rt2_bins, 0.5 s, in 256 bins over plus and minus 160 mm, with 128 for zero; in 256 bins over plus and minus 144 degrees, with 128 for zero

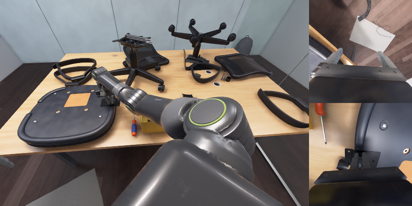R 689 -308 99, 0 0 -100, 53 85 0, 11. L 641 235 162, 0 0 -100, 0 100 0, 110. Camera 110 -61 683, 44 -53 -73, -76 -65 0

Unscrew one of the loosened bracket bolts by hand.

0 128 128 128 128 128 185 255 128 128 128 128 128 128 0
